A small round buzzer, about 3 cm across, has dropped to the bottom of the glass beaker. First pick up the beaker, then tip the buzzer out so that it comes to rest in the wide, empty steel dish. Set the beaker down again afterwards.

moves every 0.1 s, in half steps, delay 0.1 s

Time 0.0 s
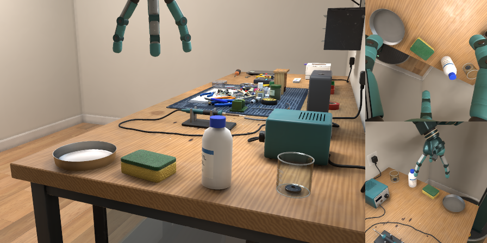C514 R485509428500600500591500459148t500416653i573542653m427542653e449451380

hold
R504500499500502500500t500506500i495497500m505497500
R510502496500508500500t500512500i490494500m510494500
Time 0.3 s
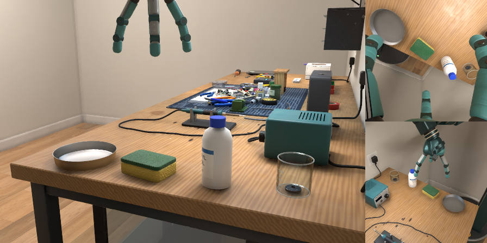C514 R485509428500600500591500459148t500416653i573542653m427542653e449451380

R520504493500516500500t500511500i490494500m510494500
R530508489499526498500t500509500i491495500m509495500
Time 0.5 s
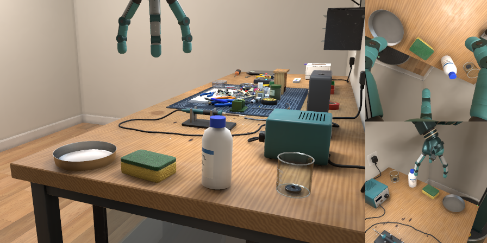C514 R487509428500600500589500454130t500427653i563537653m437537653e450451380

R544512483497536500500t500506500i491495500m509495500
R555516475497546500500t500505500i491495500m509495500
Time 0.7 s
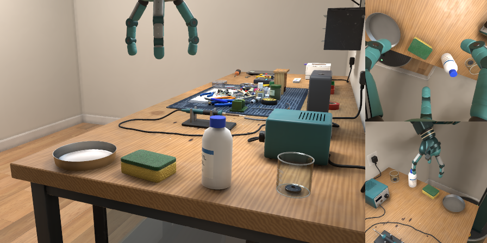C514 R490510427500600499584499446122t500430653i560535653m440535653e451450379

R564518470497554500500t500505500i492495500m508495500
R567520465497558500500t500507500i497498500m503498500
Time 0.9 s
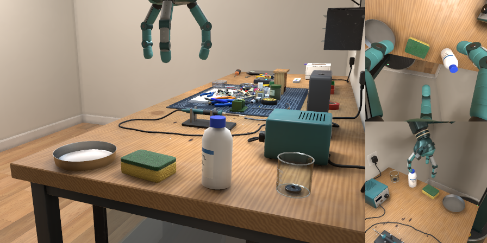C514 R498513423499600497569499428109t500434653i553531653m447531653e455448377

R566518460496558501500t500508500i497498500m503498500
R564518454497558503500t500501500i494496500m506496500
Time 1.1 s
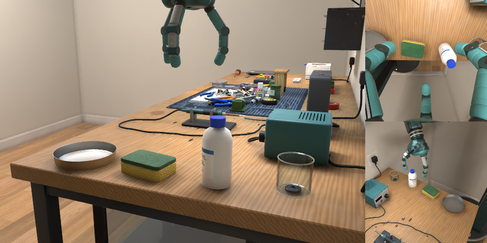C514 R504514420498600497556498417105t500438653i552530653m448530653e457447376

R561516454498558501500t500511500i478487498m522487498
R557516453500556500500t500501500i500500499m500500499
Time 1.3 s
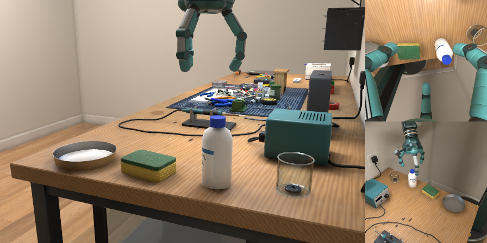C514 R512517413496600496531498405090t500441653i544526653m456526653e461445372

R550514456500548500500t500501500
R538512464500538500500t500497499i511506500m489506500
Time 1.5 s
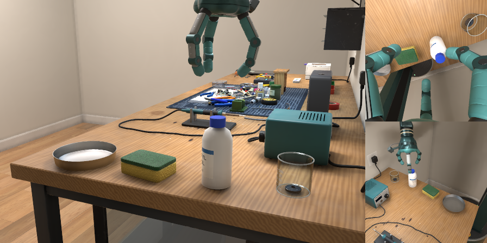C514 R517518409495600497513498401091t500443653i545526652m455526652e464444369

R526508475500528500500
R518504484500518500500
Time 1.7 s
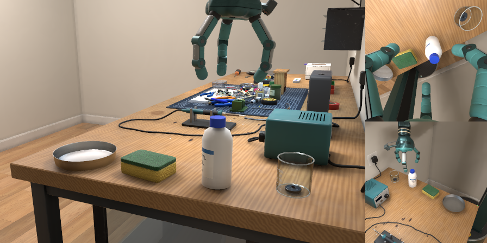C514 R520519406494600498504498400097t500442653i549528652m451528652e464443368

R509502492500508500500
R503500497
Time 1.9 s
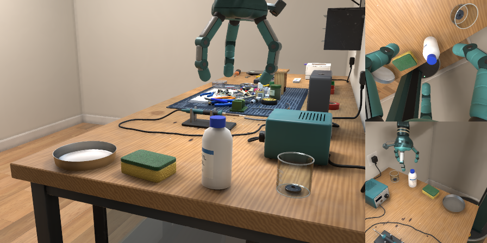C514 R522520405493600498498498400098t500442652i550529652m450529652e465442367

hold
hold
hold
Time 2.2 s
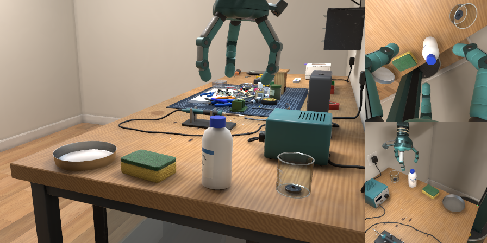C514 R522520405494600498498498400098t500442652i550529652m450529652e465442367

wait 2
Re496514498
hold
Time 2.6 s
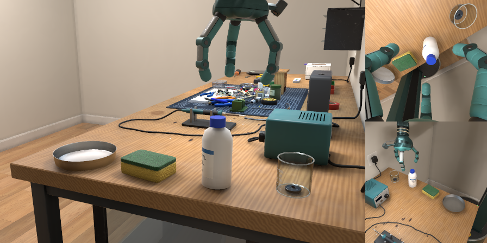C514 R522520405494600498498498400098t500442652i550529652m450529652e465443367

Re493524498
Re493530498
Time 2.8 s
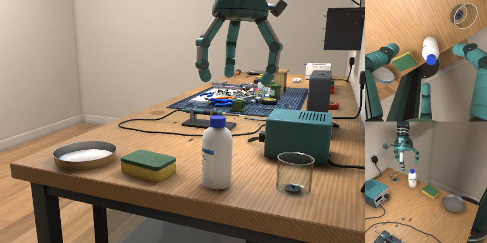C514 R522519405494600498498498400098t500442652i550529652m450529652e465444367

R499500498e493534498
Re496532498
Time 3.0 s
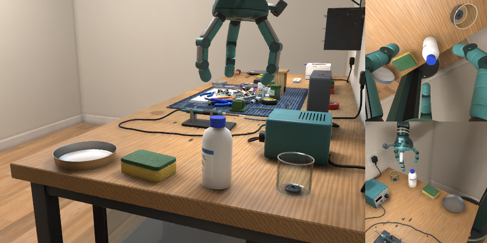C514 R522520405494600498498498400098t500442652i550529652m450529652e464448366

R500498500e496534498
Re496536498
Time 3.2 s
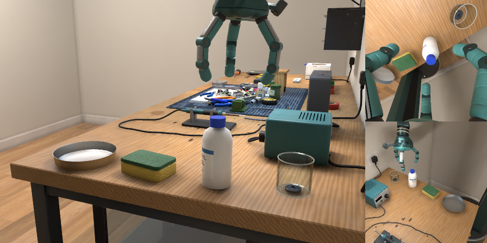C514 R522519405494600498498498400098t500442652i550529652m450529652e463453366

Re497538500
Re497538500
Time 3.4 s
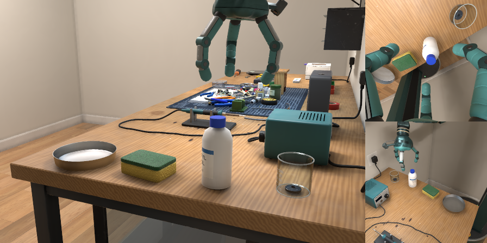C514 R522519405494600498498498400098t500442652i550529652m450529652e463455366

Re500540500
Re501540502
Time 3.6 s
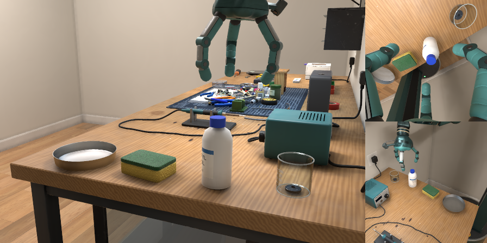C514 R522519405494600498498498400098t500442652i550529652m450529652e463459366

Re503540500
Re504538502
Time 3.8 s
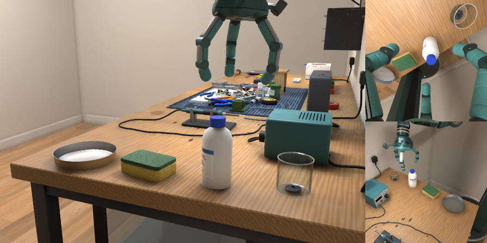C514 R522519405494600498498498400098t500442652i550529652m450529652e463466366

Re504536502
Re505534503
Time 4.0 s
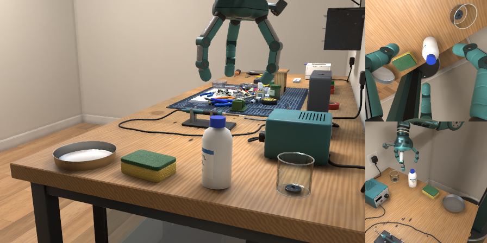C514 R522519405494600498498498400098t500442652i550529652m450529652e463470366

Re507534502
Re508534503
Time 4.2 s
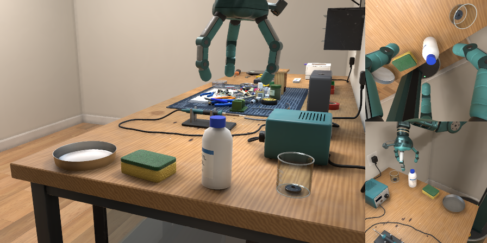C514 R522519405494600498498498400098t500442652i550529652m450529652e463472366

Re508532503
Re508530503
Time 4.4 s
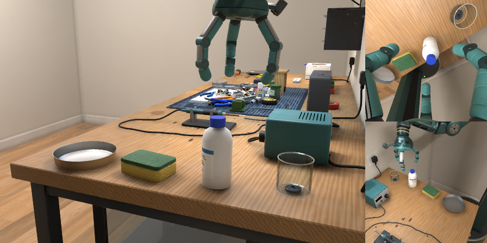C514 R522519405494600498498498400098t500442652i550529652m450529652e465478367

Re508530503
Re510530505
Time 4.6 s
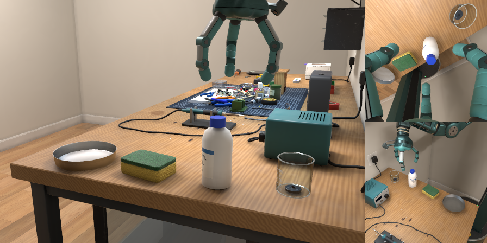C514 R522519405494600498498498400098t500442652i550529652m450529652e465479367

Re511530504
Re511528504
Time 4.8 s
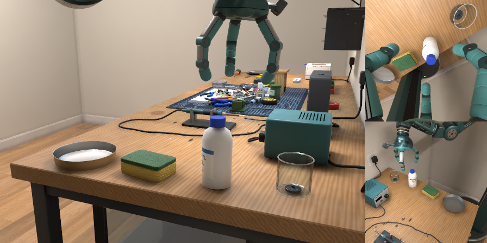C514 R522519405494600498498498400098t500442652i550529652m450529652e466483367

Re511526504
R500500500e511526504
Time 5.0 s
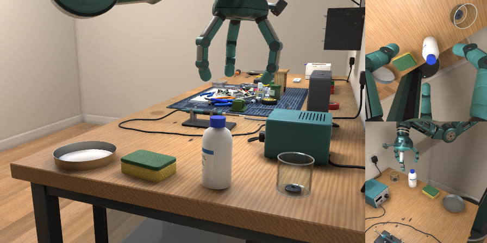C514 R522519405494600498498498400098t500442652i550529652m450529652e468487368

Re511526504
Re510520505
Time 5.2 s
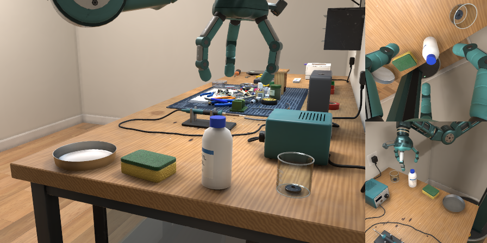C514 R522519405494600498498498400098t500442652i550529652m450529652e468489368

Re508514503
Re507512502
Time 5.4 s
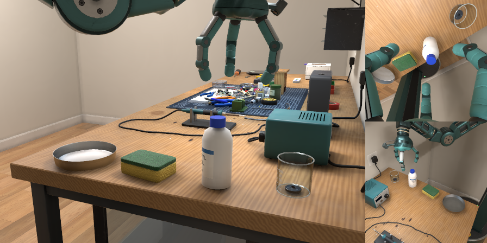C514 R522519405494600498498498400098t500442652i550529652m450529652e470492368

Re505512503
hold
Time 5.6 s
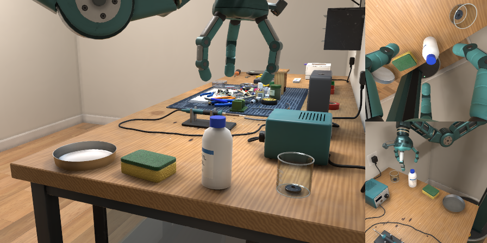C514 R522519405494600498498498400098t500442652i550529652m450529652e470493369

R500502500e503506500
Re503506500
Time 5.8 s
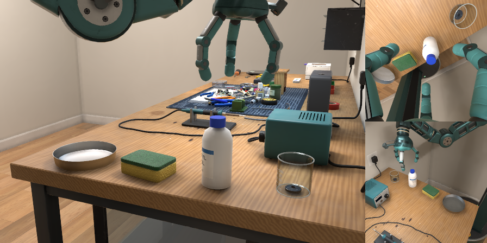C514 R522519405494600498498498400098t500442652i550529652m450529652e471493369

hold
hold
